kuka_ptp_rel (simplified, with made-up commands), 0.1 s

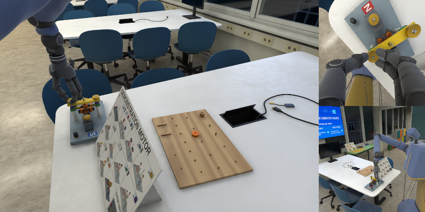R joints 119 11 -122 118 -55 13 -89, 613 52 149, 0 0 -100, 20 -98 0, 16, tips 0 -19 176, 15 18 177, -15 19 177. Torso joints 619. Base. Camera 123 -710 650, 71 42 -56, 51 -86 -1

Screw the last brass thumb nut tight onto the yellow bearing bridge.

PTP_REL {A1 -0.48, A2 0.23, A3 0.60, A4 -0.12, A5 -0.75, A6 -0.14, A7 10.04}
GRIP(1.2)
